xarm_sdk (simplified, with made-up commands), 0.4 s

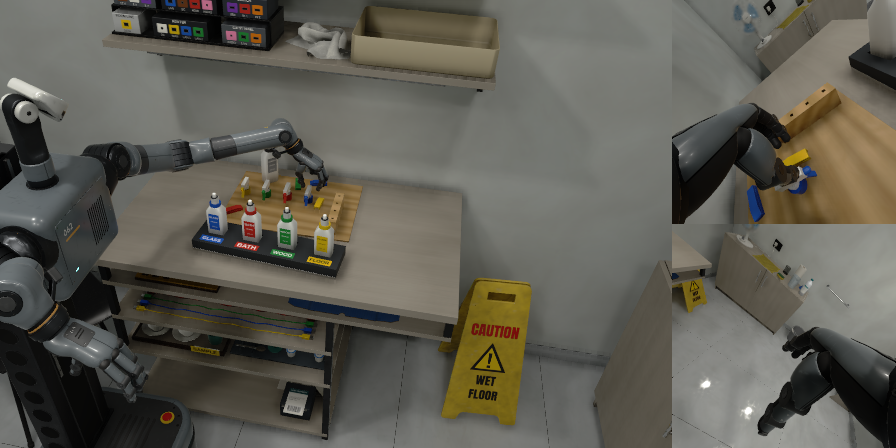R 391 -409 1210, 0 0 -100, 100 0 0, 96, tips 17 -13 122, 29 106 123, 6 107 125, -18 107 121. L 539 675 925, 1 1 -100, -100 0 -1, 38, tips 17 -19 124, 26 -74 125, 6 -74 125, -13 -40 67. Base. Camera 858 -987 2051, -11 79 -61, 99 16 4
right.set_servo_cartesian([390.5, -409.2, 1209.7, 180.0, 0.0, 90.0])
right.set_gripper_position(850)
right.move_thumb(16.8, -12.7, 121.9)
right.move_index(29.1, 106.0, 123.5)
right.move_middle(5.6, 107.0, 124.6)
right.move_ring(-18.0, 106.8, 121.1)
left.set_servo_cartesian([539.5, 674.7, 924.7, -179.6, 0.5, -90.2])
left.set_gripper_position(338)
left.move_thumb(16.6, -19.4, 123.5)
left.move_index(26.0, -74.0, 124.9)
left.move_middle(5.6, -74.1, 124.8)
left.move_ring(-13.1, -40.2, 66.6)
base.move(0.0, 0.0, 0.0)

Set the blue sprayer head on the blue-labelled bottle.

right.set_servo_cartesian([390.7, -409.2, 1209.6, 180.0, 0.0, 90.0])
left.set_servo_cartesian([522.7, 708.6, 909.8, -179.7, 0.4, -90.9])
left.set_gripper_position(337)
left.move_thumb(16.7, -18.9, 123.5)
left.move_index(25.6, -74.1, 124.9)
left.move_middle(5.6, -74.2, 124.8)
left.move_ring(-13.3, -40.2, 66.0)
base.move(0.1, 0.0, 0.0)
